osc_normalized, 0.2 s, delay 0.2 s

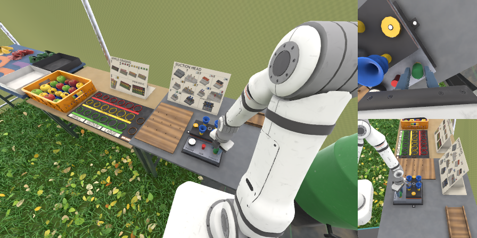R 375 74 84, 0 0 -100, -58 -82 0, 33. Base. Camera -3 173 737, 62 19 -76, 29 -96 0

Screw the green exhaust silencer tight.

[-0.001, -0.002, 0.001, 0.000, 0.000, 0.000, 0.64, 0.000, 0.000, 0.000]
